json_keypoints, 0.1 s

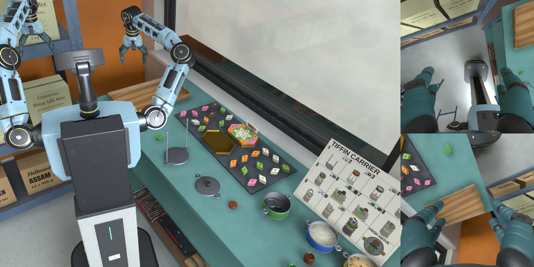R 471 -241 378, 12 -1 -99, 13 99 0, 82, tips 19 -48 131, 19 50 131, -19 50 131, -19 -50 131. L 511 164 439, 0 0 -100, 0 -100 0, 112, tips 19 66 131, 19 -66 131, -19 -66 131, -19 66 131. Base. Camera -946 9 1083, 71 -32 -62, -35 -93 8
{"right": {"points": [456.3, -239.3, 497.1, 464.5, -291.6, 378.0, 478.0, -190.4, 378.2], "thumb": [18.6, -48.3, 131.1], "index": [18.6, 50.0, 131.3], "middle": [-18.6, 50.0, 131.3], "ring": [-18.6, -50.0, 131.3]}, "left": {"points": [511.3, 164.2, 558.8, 511.0, 98.3, 438.8, 511.1, 230.0, 438.7], "thumb": [18.6, 66.1, 131.0], "index": [18.6, -66.1, 131.0], "middle": [-18.6, -66.1, 131.0], "ring": [-18.6, 66.1, 131.0]}, "base": [0.0, 0.0, 0.000]}

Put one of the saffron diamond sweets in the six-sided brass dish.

{"right": {"points": [447.8, -297.3, 471.7, 462.2, -343.9, 354.6, 483.0, -264.0, 354.4], "thumb": [18.6, -37.0, 131.2], "index": [18.6, 38.6, 131.3], "middle": [-18.6, 38.6, 131.3], "ring": [-18.6, -38.6, 131.3]}, "left": {"points": [511.4, 164.1, 558.7, 511.1, 98.2, 438.7, 511.3, 229.9, 438.7]}}
